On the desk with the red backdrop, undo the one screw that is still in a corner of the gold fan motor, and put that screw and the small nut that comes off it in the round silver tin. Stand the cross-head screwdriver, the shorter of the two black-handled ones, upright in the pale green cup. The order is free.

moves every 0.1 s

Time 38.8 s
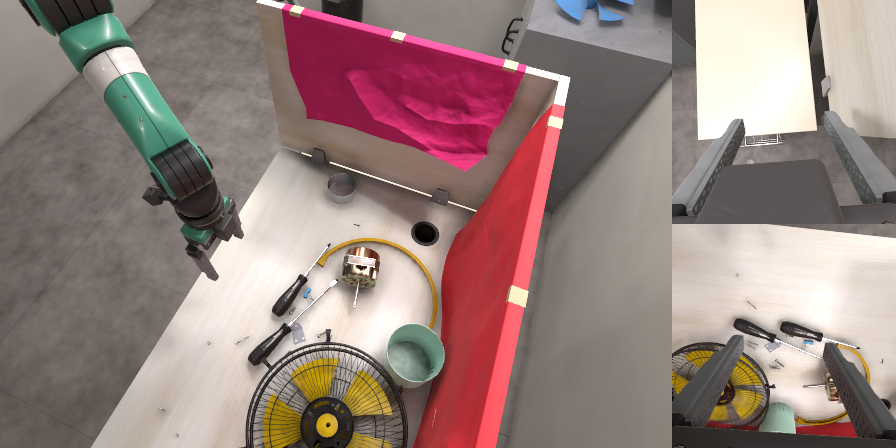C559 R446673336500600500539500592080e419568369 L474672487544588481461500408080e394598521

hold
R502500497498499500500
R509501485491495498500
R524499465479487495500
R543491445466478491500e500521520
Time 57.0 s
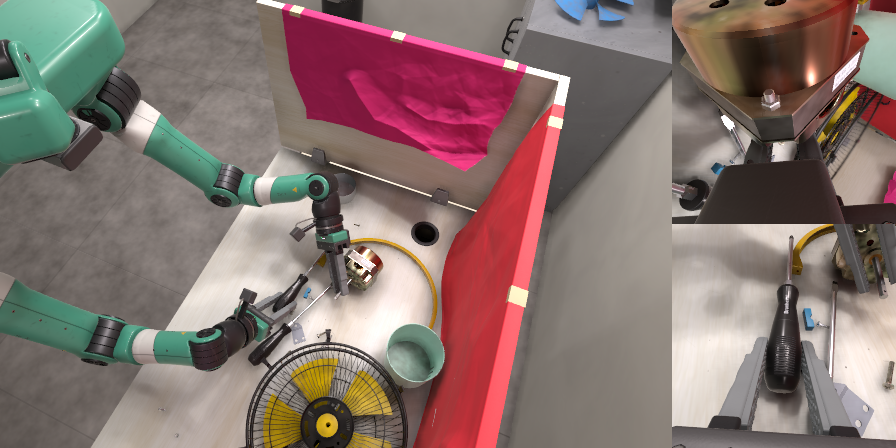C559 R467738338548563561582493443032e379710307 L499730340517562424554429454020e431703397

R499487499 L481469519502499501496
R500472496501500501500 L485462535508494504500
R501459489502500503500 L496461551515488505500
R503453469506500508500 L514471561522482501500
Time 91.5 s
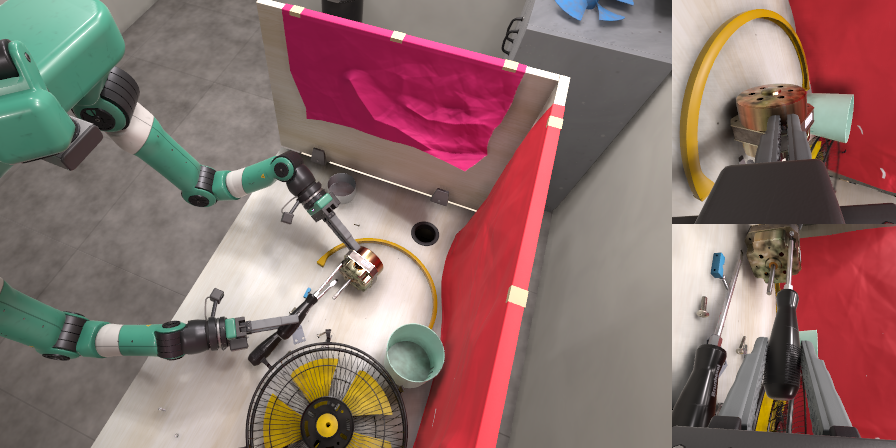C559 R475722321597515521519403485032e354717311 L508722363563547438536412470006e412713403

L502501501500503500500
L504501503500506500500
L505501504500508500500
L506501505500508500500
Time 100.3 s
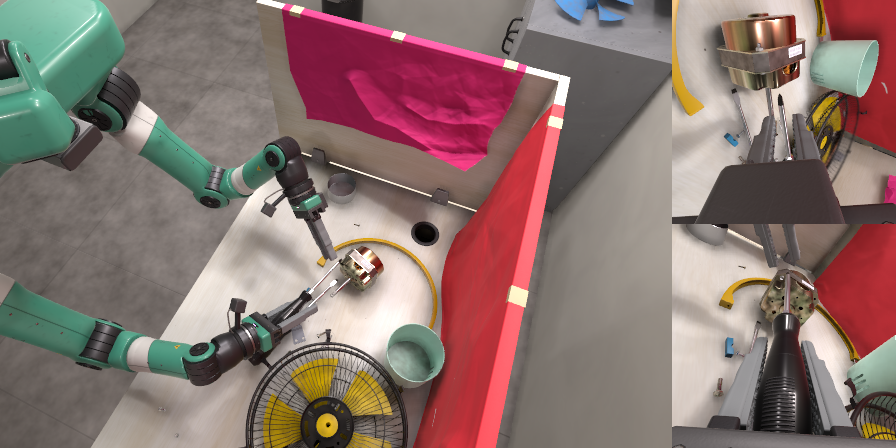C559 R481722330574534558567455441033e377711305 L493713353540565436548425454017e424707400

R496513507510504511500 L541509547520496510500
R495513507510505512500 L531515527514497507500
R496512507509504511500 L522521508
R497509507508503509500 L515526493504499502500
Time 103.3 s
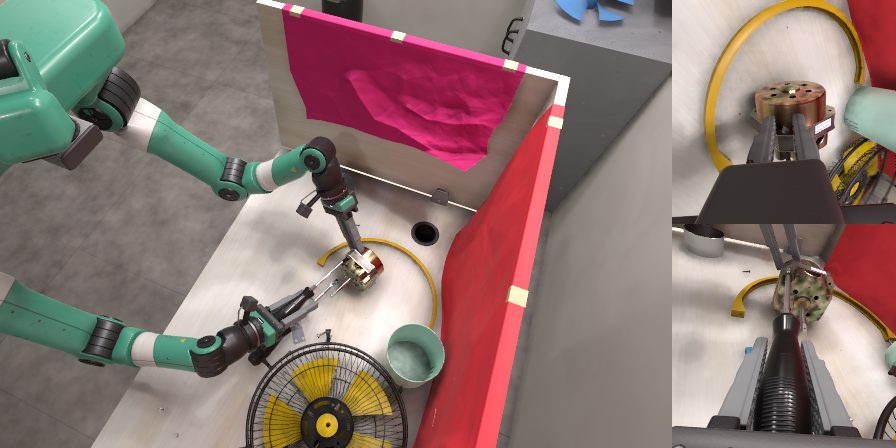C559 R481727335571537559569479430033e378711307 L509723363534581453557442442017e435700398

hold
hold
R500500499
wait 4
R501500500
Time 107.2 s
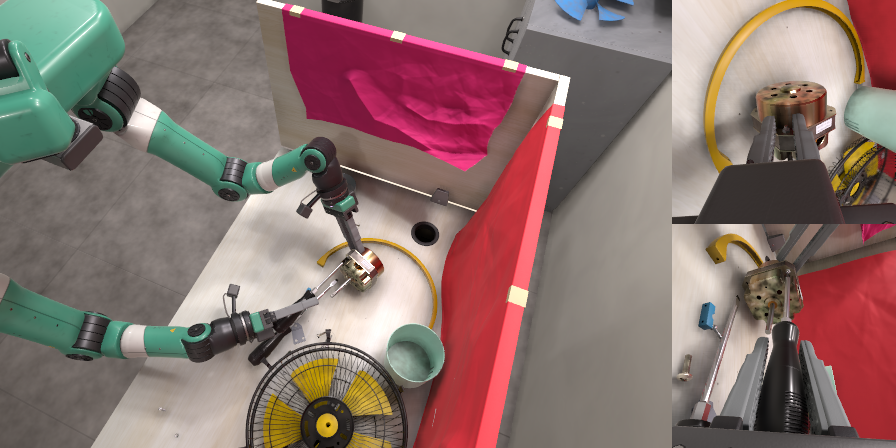C559 R484723332591515540526407473030e367714310 L509723363534581453557442441017e435700398

L499499499497501497500
R500500500500500501500 L499499499497501498500
R498499501503501504500
R496498502507502508500 L499500500498501499500
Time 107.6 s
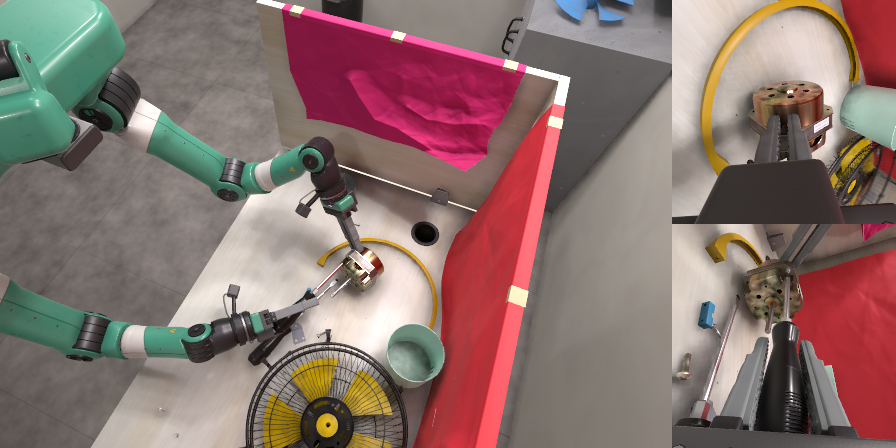C559 R484723332591515540527408473030e367714310 L509722363536579451555439443007e434701399

R494497504514504514500 L500500501499502500500
R491496505519505519500 L502500502499504500500
R490495506523506522500 L504500504500508500500
R489494506525507523500 L506500505500510500500
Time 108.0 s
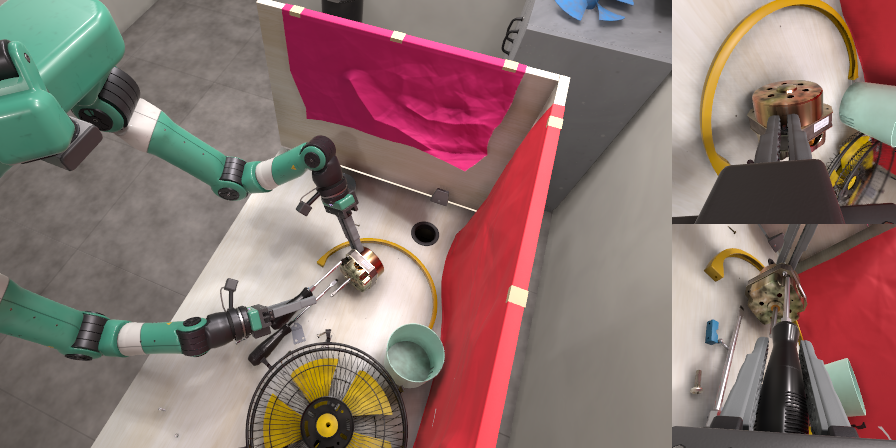C559 R482722333589524539540419458030e367715311 L509722363534579449553438441007e435700400

R490494507526507523500 L506500505500510500500
R490493508526507523500 L505500504500509500500
R490494508527506523500 L501500501
R491495508527505523500 L499500500500503500511
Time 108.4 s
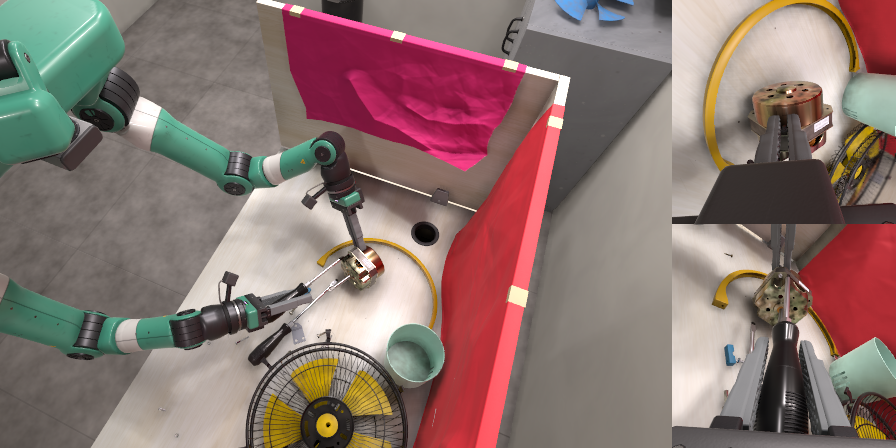C559 R479720336585534541553444436030e368714311 L511722364529579445547439437007e438697401

R493497507527504523500 L498500499
R494498506527502522500 L499500499
R496500505527501522500
R496501504527500521500 L500499500
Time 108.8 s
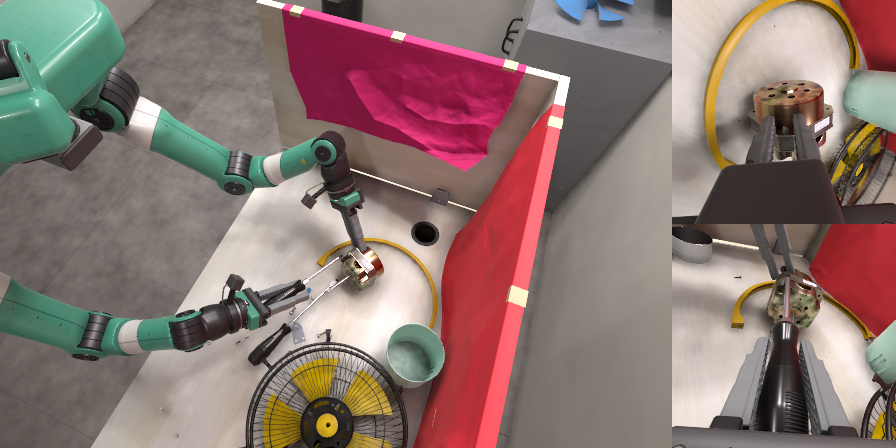C559 R477720338578540549560478423030e371713310 L510722364529579445546439436018e438697401

R497500503524500519500 L498496502
R498500503519500515500 L496490506
R499499502512500510500 L493480511
L487473513499500499506
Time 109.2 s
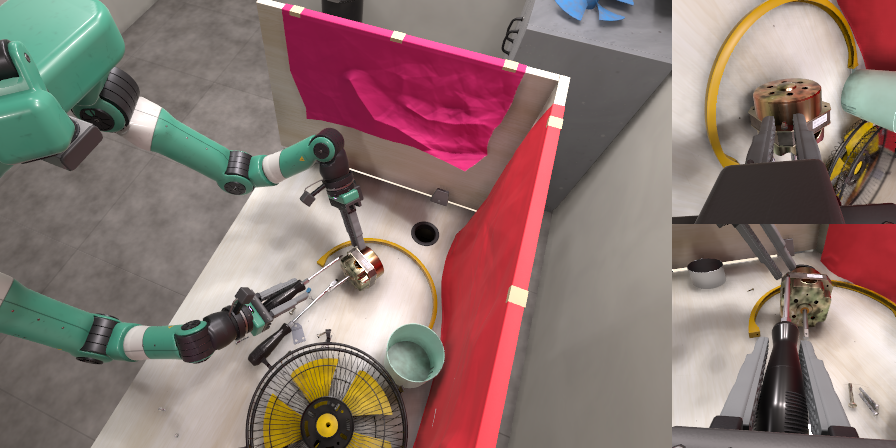C559 R476720338570541558561506421030e375712308 L509720365529579445546438436018e438697402

R500499500503500502500 L474473501495501497500
R500500500 L459479482489503496500
L446486465484504494500
L441491454481505494500
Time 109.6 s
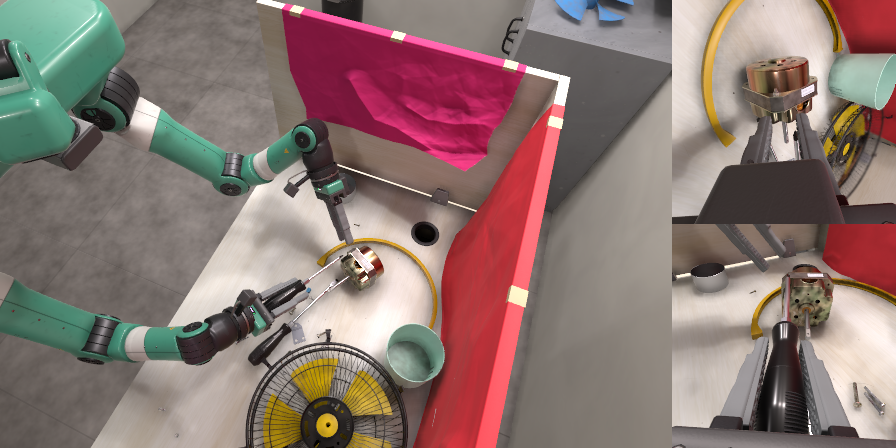C559 R476720339570541559561509421030e376712308 L502713365530574441544434439024e433702403

L447496453482504494500
L457502455484504495500
L475510461
L491516468
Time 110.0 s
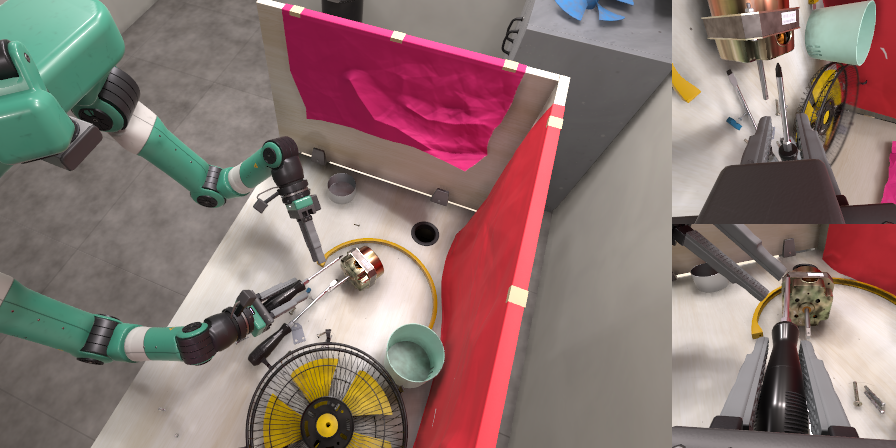C559 R476720339570541559561509421030e376712308 L486713350532560427537421451024e418710401

L501516476
L504514483499501500476
hold
L501505495
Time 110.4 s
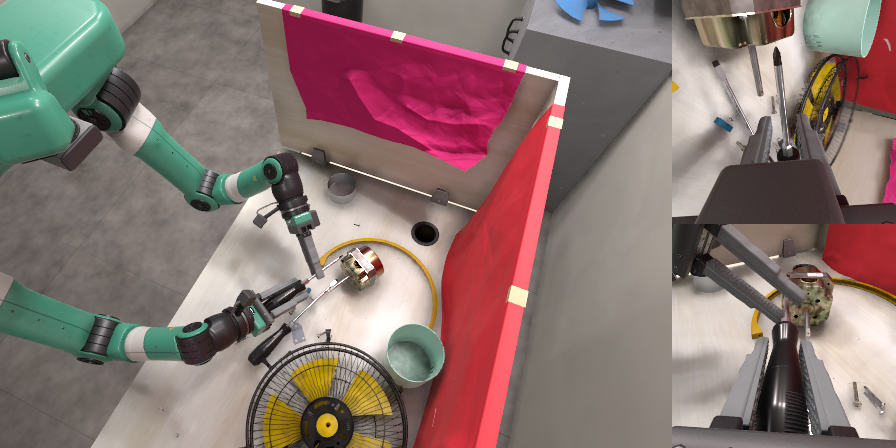C559 R476720339570541559561509421030e376712308 L486717343532558425536419453023e416711399

hold
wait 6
R500500502
hold
hold
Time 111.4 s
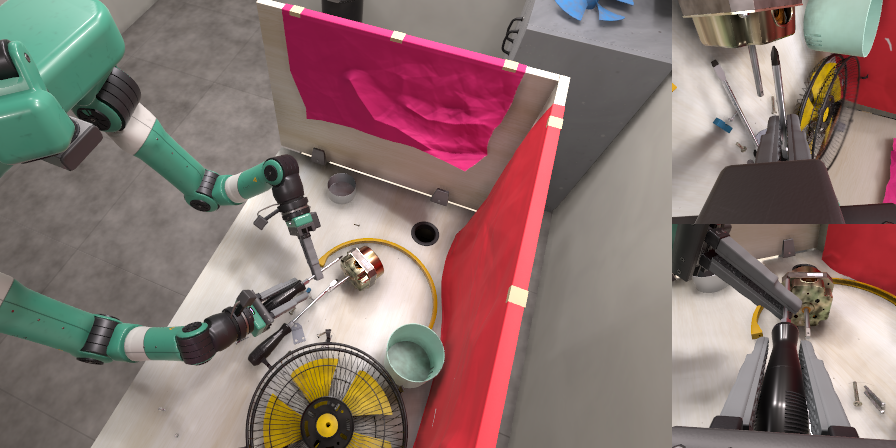C559 R476720339570541559561509421030e376712308 L486718343531558425536419453006e416711399

hold
hold
R500500501500499500516
hold
hold
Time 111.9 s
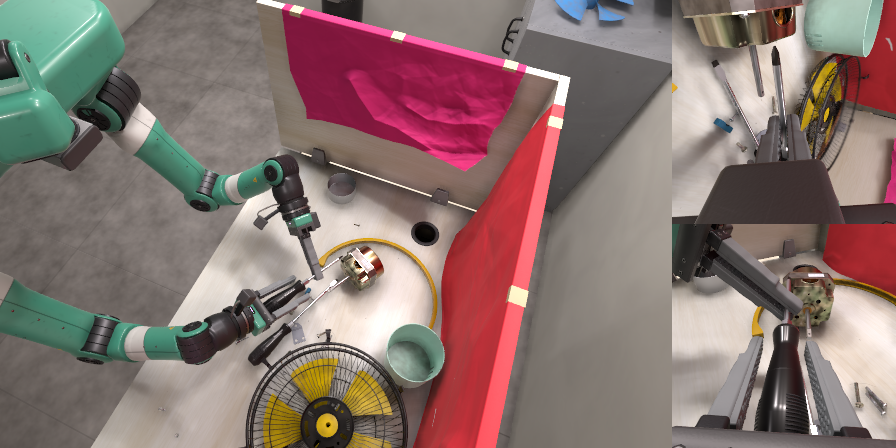C559 R476720339570541559561509421046e376712308 L486718343531558425536420453006e416711399

hold
R500499499497500497500
R499498497493500492500
R499498496487500483500
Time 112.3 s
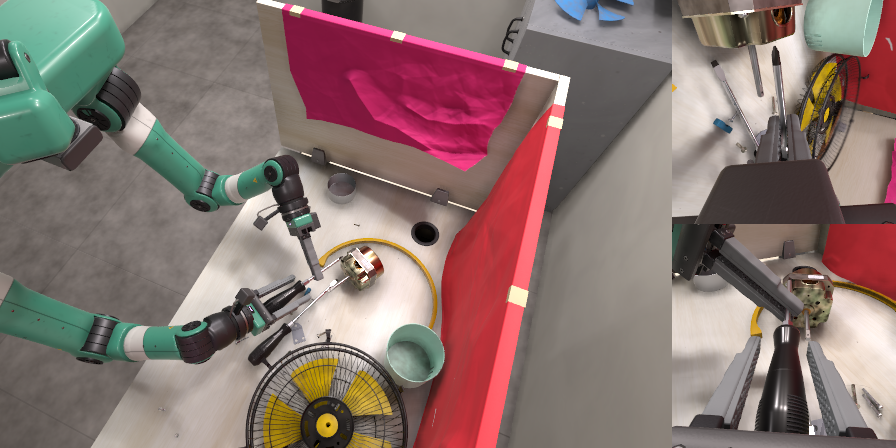C559 R476720339571540558562504421046e375712308 L486718343531558425536420453006e416711399

R499497495480499474500
R500497495475498467500
R500496495471497463500
R501495496470496462500
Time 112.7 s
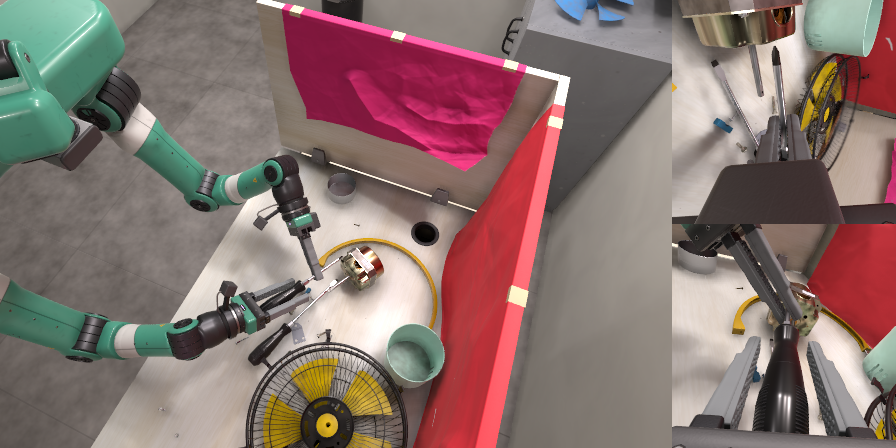C559 R476719337581529551558465427046e368714310 L486718343531558425536420453006e416711399

R501496497469494462500
R502496498468493463500
R503496498467492463500
R503496499469492466500
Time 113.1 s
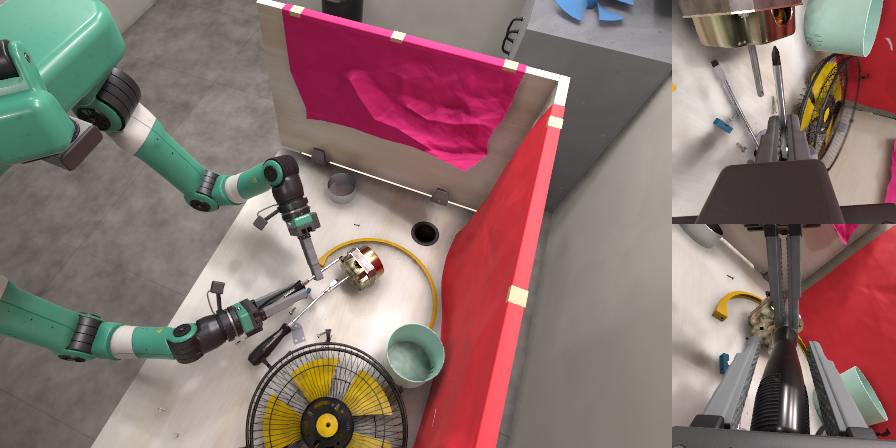C559 R477717337585513550541425449046e364715310 L486718343532558425536419453006e416711399

R502497499473493471500
R502498501480495479500
R503498501
R504499502494498494500
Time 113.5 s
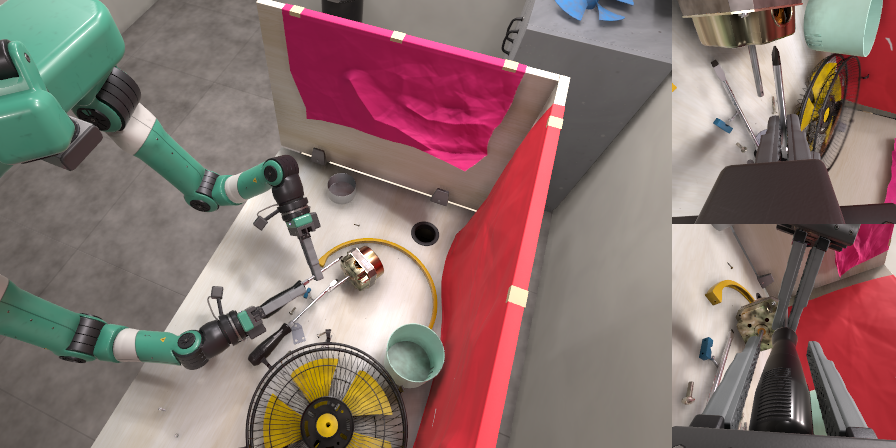C559 R477717337585505553525409468046e364715310 L486718343532558425536419453006e416711399

hold
R503500502499499499460
R501500501499500500460 L500500500
R501500501500500500460 L500500500499500500500
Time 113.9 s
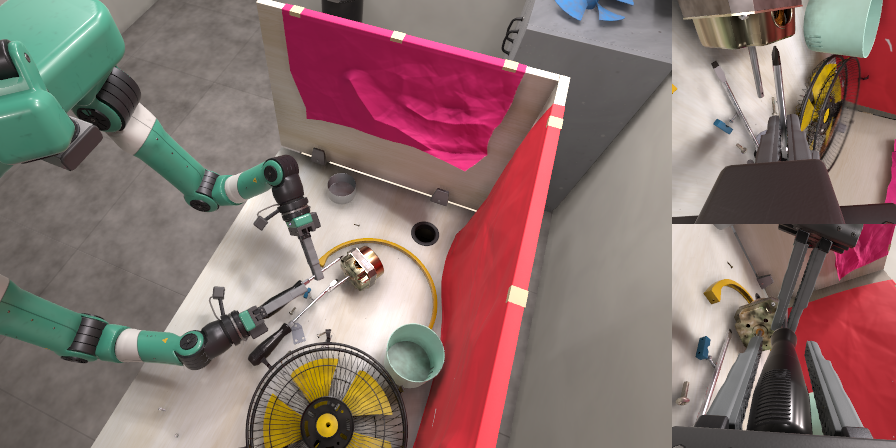C559 R478717337584505554524408469036e365715310 L487718343532558425536419453006e416711399

R501500501500500500460
R501500500500500500490
R501500500500500500490
R501500500500500500490
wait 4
L499500500500500500514
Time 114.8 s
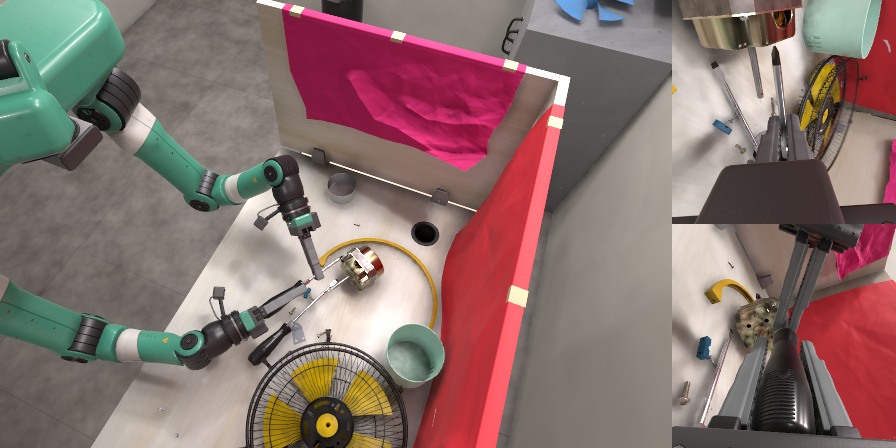C559 R478717337584505554525408469032e365715310 L487718343532557425536419454006e416711399

hold
hold
hold
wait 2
L500498501
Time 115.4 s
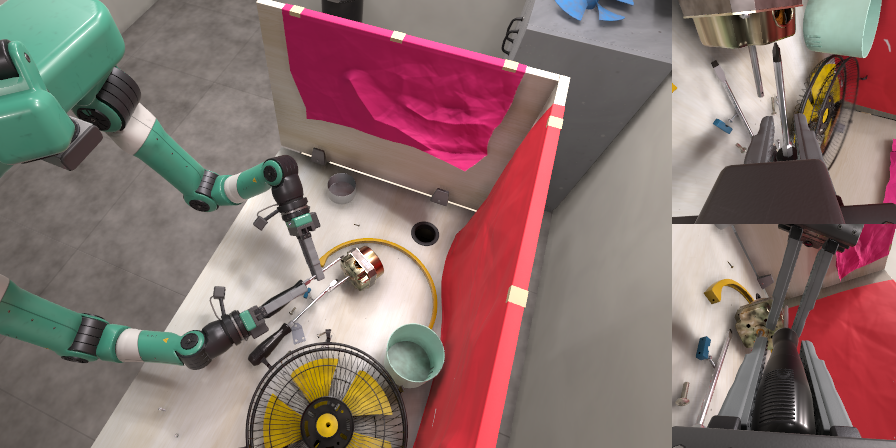C559 R478717337584505554525408469032e366715310 L486718343532557425536419454020e415711399

L498495504
L496489509
L493482516
L500481526502500501496
